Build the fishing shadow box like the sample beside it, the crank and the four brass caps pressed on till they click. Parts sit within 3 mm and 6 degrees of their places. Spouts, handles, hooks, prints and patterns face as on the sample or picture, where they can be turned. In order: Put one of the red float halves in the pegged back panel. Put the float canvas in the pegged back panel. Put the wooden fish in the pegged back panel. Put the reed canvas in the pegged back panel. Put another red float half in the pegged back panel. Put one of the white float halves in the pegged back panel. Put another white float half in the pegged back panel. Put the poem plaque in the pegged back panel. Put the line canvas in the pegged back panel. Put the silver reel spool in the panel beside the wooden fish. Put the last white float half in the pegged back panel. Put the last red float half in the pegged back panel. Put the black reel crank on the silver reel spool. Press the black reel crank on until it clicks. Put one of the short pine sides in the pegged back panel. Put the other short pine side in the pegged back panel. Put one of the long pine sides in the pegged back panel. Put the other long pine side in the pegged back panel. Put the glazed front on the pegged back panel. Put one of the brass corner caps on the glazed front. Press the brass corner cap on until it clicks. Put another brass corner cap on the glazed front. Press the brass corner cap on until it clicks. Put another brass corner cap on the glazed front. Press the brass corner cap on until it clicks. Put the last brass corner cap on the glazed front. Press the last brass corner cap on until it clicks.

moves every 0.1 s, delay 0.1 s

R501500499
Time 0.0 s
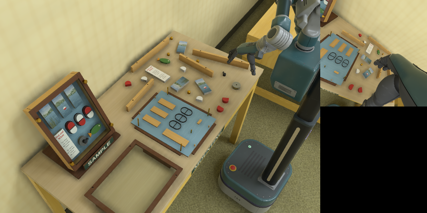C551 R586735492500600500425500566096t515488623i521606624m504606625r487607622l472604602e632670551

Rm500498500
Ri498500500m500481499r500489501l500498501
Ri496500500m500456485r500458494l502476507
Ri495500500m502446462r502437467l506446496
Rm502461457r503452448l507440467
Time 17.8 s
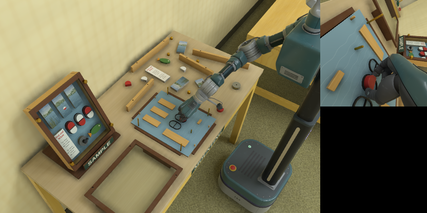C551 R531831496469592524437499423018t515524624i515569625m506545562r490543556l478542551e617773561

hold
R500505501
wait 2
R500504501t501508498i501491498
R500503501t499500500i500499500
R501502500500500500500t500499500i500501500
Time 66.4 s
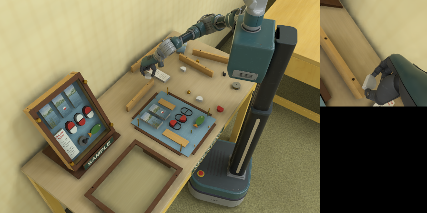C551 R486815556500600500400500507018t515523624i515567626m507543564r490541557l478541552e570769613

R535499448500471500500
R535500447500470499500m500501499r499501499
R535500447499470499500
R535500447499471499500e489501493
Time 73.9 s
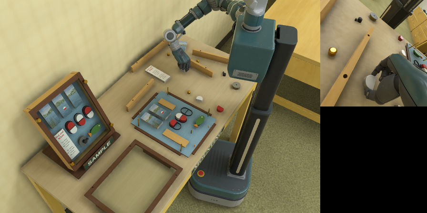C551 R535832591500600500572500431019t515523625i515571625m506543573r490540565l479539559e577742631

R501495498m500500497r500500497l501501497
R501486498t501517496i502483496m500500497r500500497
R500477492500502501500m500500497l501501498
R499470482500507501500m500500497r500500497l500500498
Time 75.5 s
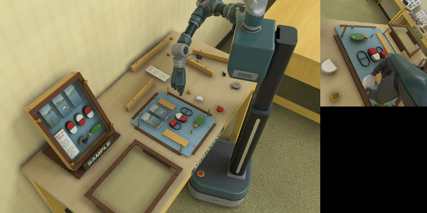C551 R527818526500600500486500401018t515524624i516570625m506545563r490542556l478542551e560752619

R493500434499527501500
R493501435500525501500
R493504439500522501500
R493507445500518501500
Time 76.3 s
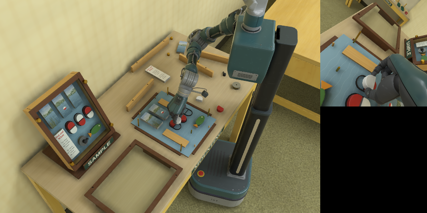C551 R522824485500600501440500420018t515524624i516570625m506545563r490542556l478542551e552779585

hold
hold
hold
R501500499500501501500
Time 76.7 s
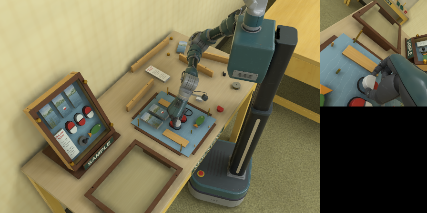C551 R522825485499600500440500420018t515524624i516570625m506545563r490542556l478542551e553780585

R501501500500503501500t503517496r499501500
R501505500
R501509499
R501511499
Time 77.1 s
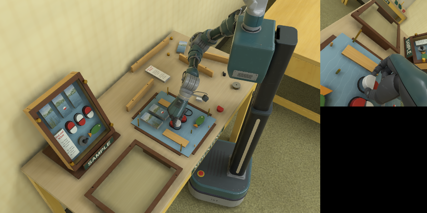C551 R522826485498600500438499422018t516524624i516570625m506545563r490543556l478542551e554781585

R501511499
R500510499
R500509499
R501508499
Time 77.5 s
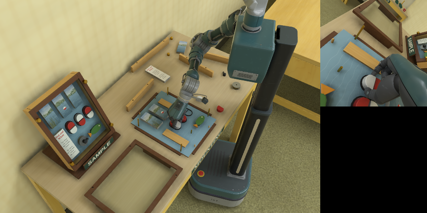C551 R522830485498600500438499422018t516524624i516570625m506545563r490543556l478542551e556782585

R501509499
R501509499
R500508500
hold
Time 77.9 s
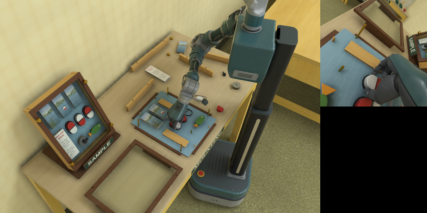C551 R522832484498600500438498422017t517524624i516569625m506545563r490543556l478542551e556783584

hold
R500506500t501513497i501488497
R500504500t500504499i500496499
R500503500t500499500i500501500
R500501500500500500500t500499500i500501500
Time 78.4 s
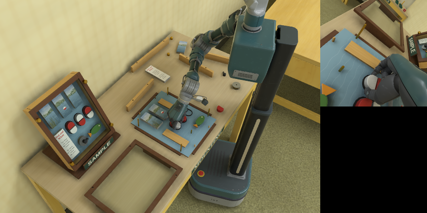C551 R522832484498600500438499422019t517523624i515569625m506545563r490543556l478542551e556783584

R501500500t500499500i500502500
R501497499t500498500i500502500
R501487499t500494500i501506500m500500502r500499501l500499501e494495503
R500475501t499488500i500511500m500499506r500500503l501498504e490491505
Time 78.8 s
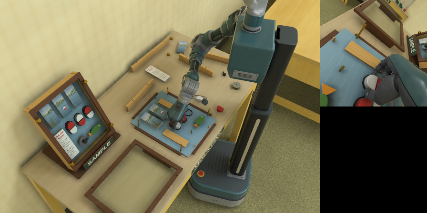C551 R522831485498600500438499422022t517521624i516572625m506545563r490543556l478542551e556782585

R497466511t499485500i500515500m500498507r500499504l500499503e490485513
R494464523t499487500i499513500m500499507l501498505e493480523
R490470539m500500505r501497504l500500503e499475537
R487480550r500498504l500500503
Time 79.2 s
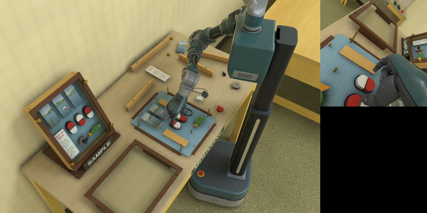C551 R521818491498600499438498422046t516505625i515589625m506543572r490541560l478540556e553775593

R484490557m500501502l500500502
R484496559r500500502
R484499559r500500502l501500501
R484500558l501500501
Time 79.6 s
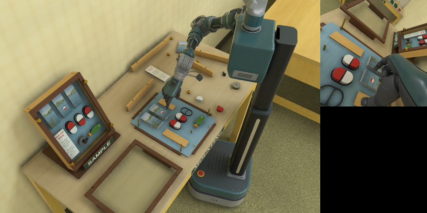C551 R514814514498600499438498422049t515503624i515590625m506544574r490540564l478540558e561764612

R484500558500500499500
R483500558l500499501
R483500559501501499500e521468526
R484500558
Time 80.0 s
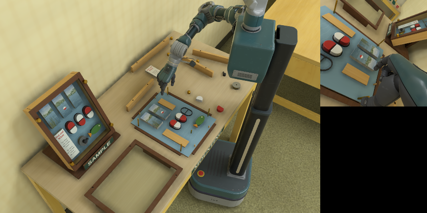C551 R508814538499600499438498422049t515503624i515590625m506544574r490540566l478539559e570752624

R484500558
R485501558
R484504558
R485510555500500499500
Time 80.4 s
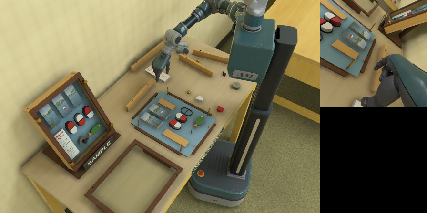C551 R501814562499600500437499422049t515503624i515590625m506544574r490540566l478539560e578744630

R487519546
R490526535
R495528520
R498525509
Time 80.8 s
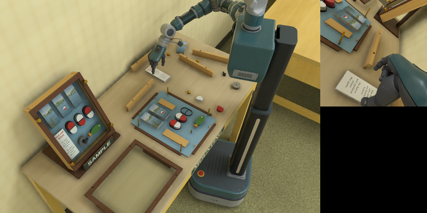C551 R496822580500600499437500423049t515503624i515590625m506544574r490540566l478539560e579746630

R501516501
hold
hold
hold
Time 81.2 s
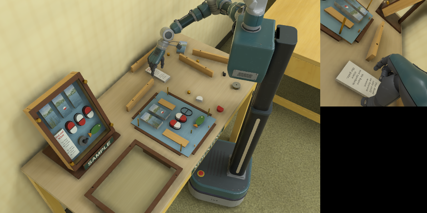C551 R496828581500600500437500422049t515503624i515590625m506544574r490540566l478539560e579748629

hold
R500503499t500503500i500497500
R500506499t500505500i500495500
R500510498i500495500
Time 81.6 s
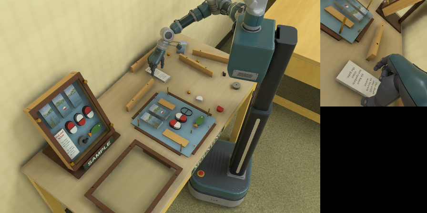C551 R496829581500600500437500422045t515506624i515587625m506544574r490540566l478539560e579748629

R500510498501501501500t500504500i500495500
R500508498t500504500i500495500
R501506499t500504500i500495500
R501504499t500504500i500495500
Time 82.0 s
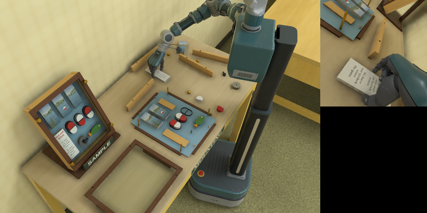C551 R496833581499600501436500423037t515510624i515581625m506544574r490540566l478539560e578750628

Rt500504500i500495500
Rt500499500i500499500
Rt500506500i501494500m500500499r500501500l501500499
Rt500513499i501488499m500500497r500501498l501500497
Rt501518498i502483497r500500497
Ri501484497m500500497r500500497l501500497
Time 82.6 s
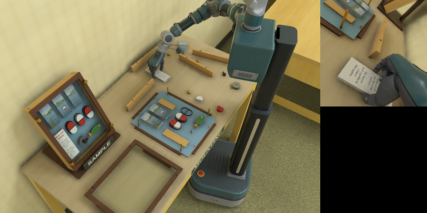C551 R496833581499600501436500423033t515512625i515578626m506544572r490540564l479539558e578750628

R501495499t501519497i502482496m500500497r500500497l501501497e499495502
R501486499i501482497m500500497r500500497
R501474497m500500497r500500497l500500498
R502464493500499500500m500500497r500501497l500500498
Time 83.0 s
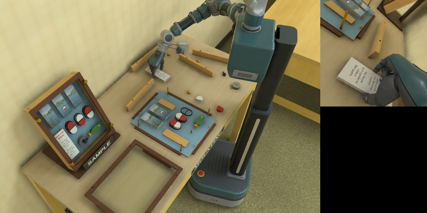C551 R496830581499600501436500423033t515513624i515577625m506544568r490540561l479540554e578747629

R504458483
R507456469m500500497r500501498l500501498
R510464455
R512476445500499500500
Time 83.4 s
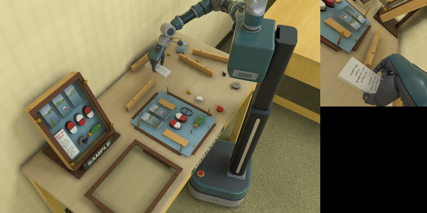C551 R498814573499600501437500422032t515513624i514578625m506544565r490541558l479540552e579742631

R513489439m500501498r500501499l500501499e480505492
R513495436
R514499436500499499500
R515500436r499501499
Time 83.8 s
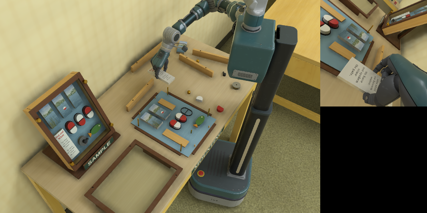C551 R502810549499600501438500422033t515513624i514578625m506545563r490542557l478541551e569746626

R515499437499499500500
R514499437
R514499437500499500500
R514499436500499500500
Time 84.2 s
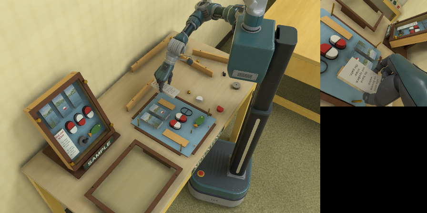C551 R508810524500600500439500421033t515513624i514578625m506545562r490543556l478542551e557756615

R514499436e469522457
R514500437500499500500
R514500437
R514501437500499500500t500518498i503481497
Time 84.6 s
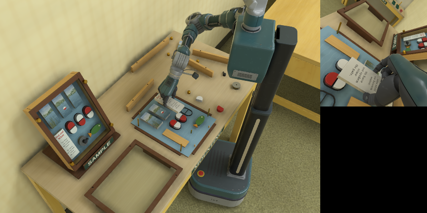C551 R513810499500600500440500420033t515513624i514578625m506545562r490543556l478542551e545765596

R515504438
R514512440500499500500
R512522448
R508531461500499501500e502516465
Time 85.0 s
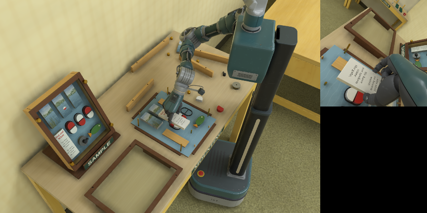C551 R518813475500600501441501419033t515513625i516577626m506545562r490543556l478542551e540774574

R505534477e506513480
R503531490e508511492
R502522497499500500500e507508498
hold
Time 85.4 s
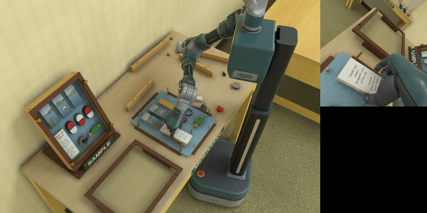C551 R519825466500600501442500419033t514513625i516577626m506545562r490543556l478542551e543778569

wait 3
Rt502519497
hold
R501500500
hold
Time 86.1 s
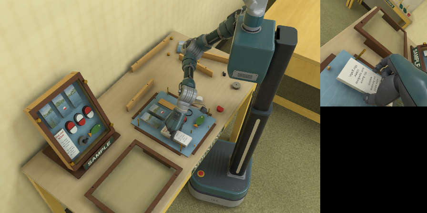C551 R520827467500600500442500419033t515513624i516577626m506545562r490543556l478542551e543778569

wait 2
R499502500500501500500
R498504500500502500500
R499507500t503518497i501482496
R500509499
